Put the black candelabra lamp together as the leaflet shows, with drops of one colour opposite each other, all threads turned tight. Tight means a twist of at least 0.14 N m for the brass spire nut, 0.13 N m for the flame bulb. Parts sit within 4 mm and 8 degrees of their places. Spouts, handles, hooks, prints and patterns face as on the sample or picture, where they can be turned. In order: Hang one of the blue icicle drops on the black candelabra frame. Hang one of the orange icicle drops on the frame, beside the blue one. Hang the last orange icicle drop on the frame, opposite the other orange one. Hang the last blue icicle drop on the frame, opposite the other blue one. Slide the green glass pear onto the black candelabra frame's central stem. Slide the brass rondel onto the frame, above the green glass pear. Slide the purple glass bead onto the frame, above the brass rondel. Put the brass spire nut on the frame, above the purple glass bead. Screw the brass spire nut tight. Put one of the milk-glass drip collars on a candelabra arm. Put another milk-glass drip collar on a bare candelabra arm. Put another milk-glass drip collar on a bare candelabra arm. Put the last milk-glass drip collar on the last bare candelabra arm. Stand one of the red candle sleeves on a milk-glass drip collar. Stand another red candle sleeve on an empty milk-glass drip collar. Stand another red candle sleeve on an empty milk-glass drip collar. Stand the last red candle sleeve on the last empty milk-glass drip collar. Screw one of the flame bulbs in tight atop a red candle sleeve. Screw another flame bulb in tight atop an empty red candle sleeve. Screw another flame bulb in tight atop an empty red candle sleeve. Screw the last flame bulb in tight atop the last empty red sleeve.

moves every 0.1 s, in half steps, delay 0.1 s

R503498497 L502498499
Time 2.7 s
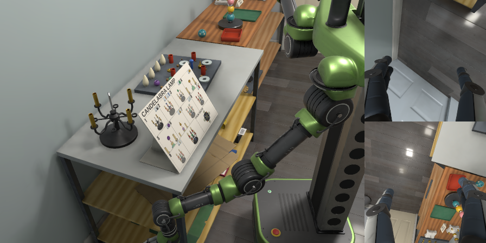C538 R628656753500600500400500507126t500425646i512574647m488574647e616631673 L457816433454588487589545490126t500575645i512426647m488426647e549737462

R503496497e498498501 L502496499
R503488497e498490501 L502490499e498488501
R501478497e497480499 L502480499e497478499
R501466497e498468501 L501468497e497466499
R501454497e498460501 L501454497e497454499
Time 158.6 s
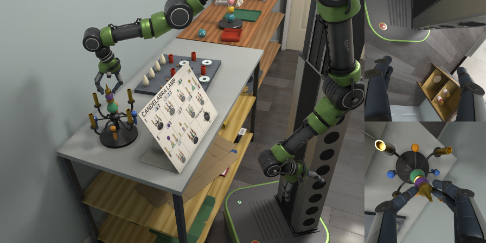C538 R410692554474596494406473477031t500476645i512523647m488524647e492617565 L604764469539592507590461517126t500575645i512426647m488426647e621653473

R501498504502354499500
R498496504502354499500
R497498502502354499500
R497498502502354499500
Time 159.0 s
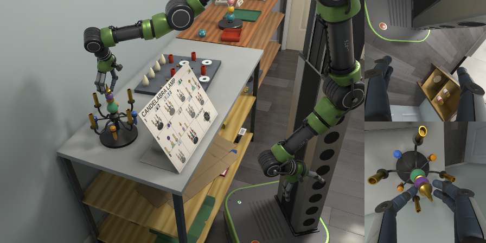C538 R410692554490596476463474411031t500476645i512523647m488524647e493619564 L604764469539592507590461517126t500575645i512426647m488426647e621653473

R497498500501354502500
R499498498501354502500
R498498497501354502500
R498498497501354502500
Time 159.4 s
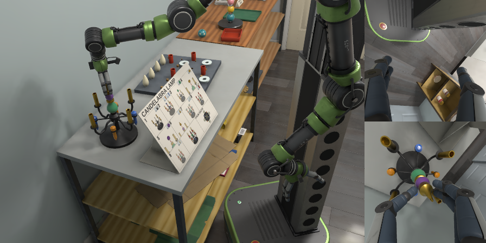C538 R409692554509596475533474409031t500476645i512523647m488524647e495621564 L604764469539592507590461517126t500575645i512426647m488426647e621653473

R498498497501360502500
R499498498501382502500
R499498498501408502500
R500498500501444502500
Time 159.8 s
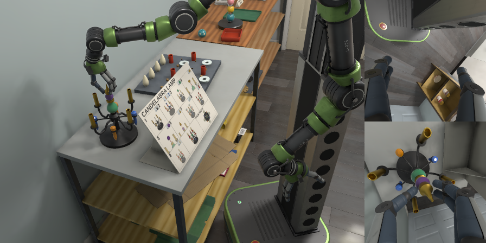C538 R409692554524596490589474462031t500476645i512523647m488524647e496623565 L604764469539592507590461517126t500575645i512426647m488426647e621653473

hold
R503498500
hold
hold
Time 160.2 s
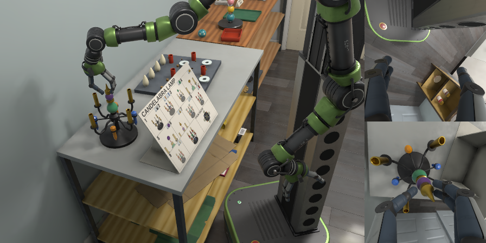C538 R409692554526597499596474492031t500476645i512523647m488524647e497623565 L604764469539592507590461517126t500575645i512426647m488426647e621653473

R503498500497500500500t500504500i500495499m500494499
R504498502497502500500
R504498502497518500500t500504501i500495500m500494500
R505498503499540498500t500504500i500501500m500495500
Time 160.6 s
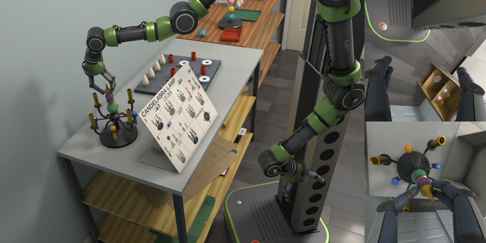C538 R409692554526597498596474492024t500479645i512520646m488520647e497623565 L604764469539592507590461517126t500575645i512426647m488426647e621653473

R504498505499572498500t500505500i500501500m500500499
R505498506500600500500t500506497i500495498m500495498
R507498505500618500500t500518492i500485495m500486494
R508498504502624499500t500528485i500476491m500476490
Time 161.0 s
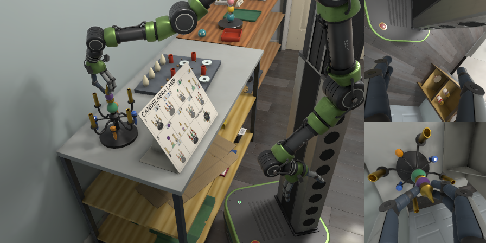C538 R409692554523596486584473453020t500481645i512519646m488518646e496623565 L604764469539592507590461517126t500575645i512426647m488426647e621653473

R508498504502628499500t500531483i500476490m500474489
R508496504502628499500m500475489
R508496501502628499500t500529484
R508496501502624499500
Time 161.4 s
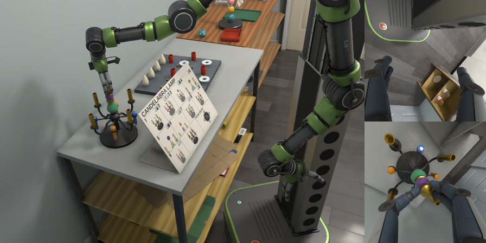C538 R409693555511596475540473412017t500483644i512516646m488517646e495622565 L604764469539592507590461517126t500575645i512426647m488426647e621653473

R508496501502600499500t500524488i500481492m500479491
R507496499502574499500t500520491i500484494m500482493
R506496501500554500500
R504496499500546500500
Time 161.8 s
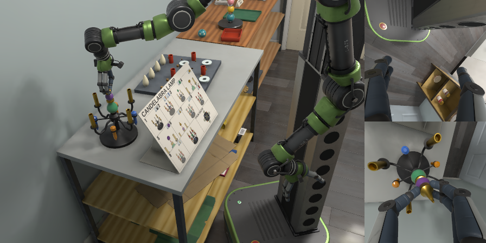C538 R410693555495597474478474406017t500483644i512517646m488517646e494620564 L604764469539592507590461517126t500575645i512426647m488426647e621653473

R504496499500542500500
R504496499500542500500
R504496499500546500500
R504496499500550500500
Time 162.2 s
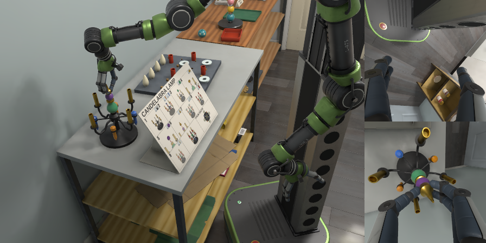C538 R410693554488597477456474414017t500483644i512517646m488517646e493619564 L604764469539592507590461517126t500575645i512426647m488426647e621653473

R504496499500538500500
Rt500523489i500481492m500480491
Rt500520491i500484493m500482493
hold
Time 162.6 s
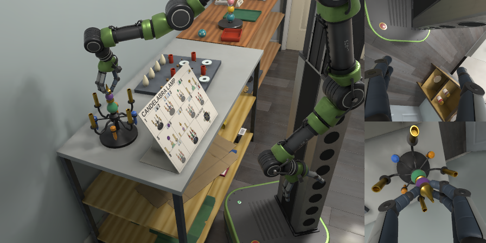C538 R410693554484597480439474425017t500483644i512517646m488517646e493618564 L604764469539592507590461517126t500575645i512426647m488426647e621653473

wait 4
R503494500
hold
hold
hold
R503494500500520500500
R504494499500542500500
R505496496500576500500
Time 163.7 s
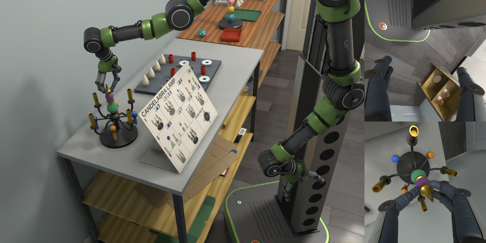C538 R410693554484597480438474426017t500483644i512517646m488517646e493618564 L604764469539592507590461517126t500575645i512426647m488426647e621653473

R505496496500602500500t500522490i500482493m500481492
R505496493500622500500t500525488i500480491m500479490
R505496493500630500500t500528486i500478490m500477489
R503494495499632498500t500529485i500477490m500476489
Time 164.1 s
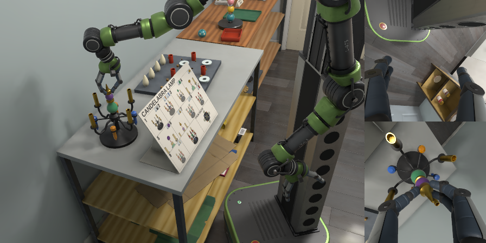C538 R410693554476597491410474466017t500482644i512516646m488516646e492617564 L604764469539592507590461517126t500575645i512426647m488426647e621653473

R502494493499628498500
R502494496497610500500
R502494496498584501500
R503494498498552501500
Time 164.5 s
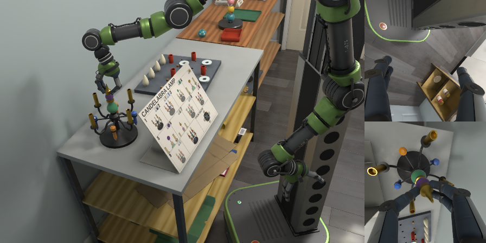C538 R410693553476597509410475534016t500483644i512516646m488516646e492617565 L604764469539592507590461517126t500575645i512426647m488426647e621653473

Rt500527487i500479491m500477490
Rt500521491i500483493m500482493
Rt500520491i500484493m500483493
hold
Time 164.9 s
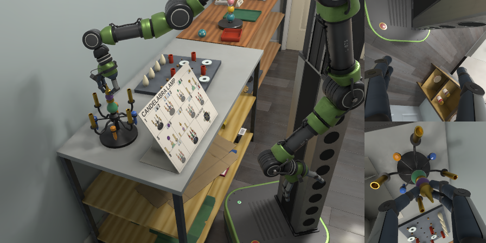C538 R410693553479597514420475554017t500482644i512516646m488516646e493618565 L604764469539592507590461517126t500575645i512426647m488426647e621653473

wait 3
R504494499
hold
hold
R504494499500518500500
R503494498500542500500t500522490i500483492m500481492
R502494496500576500500t500521491i500483493m500482492
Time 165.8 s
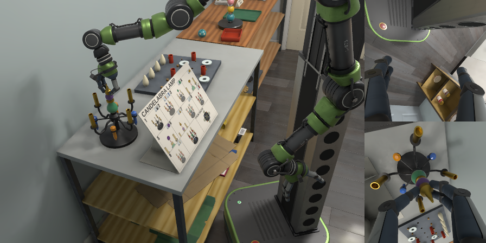C538 R410693553479597514421475556017t500482644i512516646m488516646e493619565 L604764469539592507590461517126t500575645i512426647m488426647e621653473

R499494496500604500500i500484493m500482493
R499494496500622500500t500522490i500483492m500481492
R498494497500630500500t500521491i500483493m500482492
R498494497500632500500i500484493
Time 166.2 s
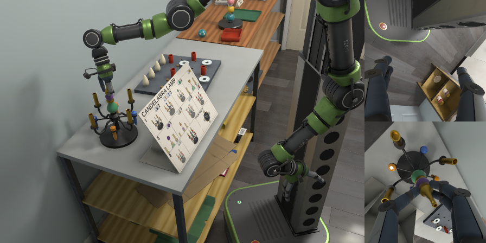C538 R410693553489597523458475587017t500482644i512516646m488516646e494620566 L604764469539592507590461517126t500575645i512426647m488426647e621653473

R497494500500628500500t500523489i500482492m500480491
R499494498500610500500t500526487i500479490m500477489
R500494500498584501500t500529485i500477489m500475488
R502494499500552503500
